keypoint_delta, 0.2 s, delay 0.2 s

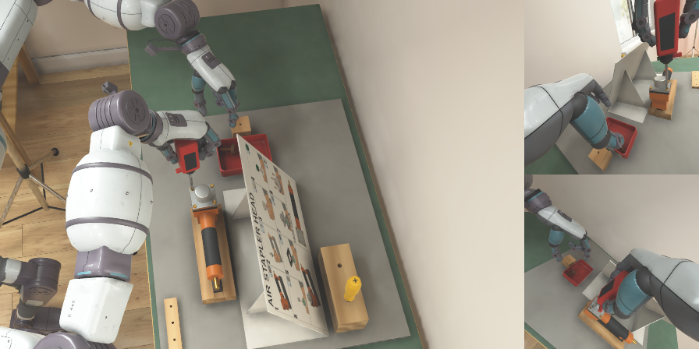R -141 1153 719, 0 100 -1, 93 0 37, 35, tips 21 29 153, 29 84 154, 6 85 154. L -87 1273 903, 5 94 -35, -81 24 53, 48, tips 22 -11 153, 22 -104 155, 9 -54 93. Base. Camera 1465, 2 87 50, 100 -2 0

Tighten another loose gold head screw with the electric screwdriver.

R501508500514500506486501494t504538487i500475492m500487495 L501501500503499498496501503t500501500i500500500m500500500 B500500500
